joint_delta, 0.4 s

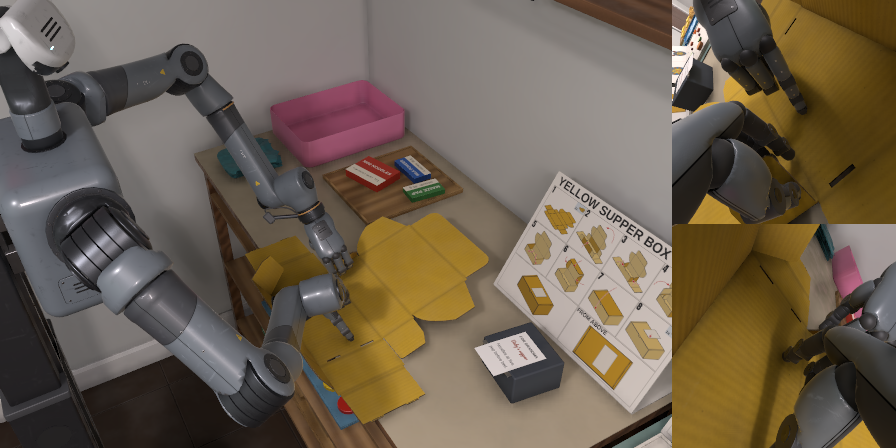R joints 26 44 -68 100 28 -28 -14, 505 -57 16, 38 -5 -92, 20 98 3, 74, tips 17 -15 121, 29 107 123, 6 44 75, -13 40 67. L joints 81 41 -129 86 23 4 37, 553 75 38, 27 13 -96, -2 99 12, 17, tips 17 -34 122, 26 -77 129, 6 -60 127, -14 -61 123. Torso joints 767. Base. Camera 38 -1065 1123, 34 72 -61, 88 -46 -6

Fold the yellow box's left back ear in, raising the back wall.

R506483483465509507487485t503506501i501503498m500500500r500500500 L585382326327553786706497t500497499i500499500m500500500r500500500 T499 B500500500
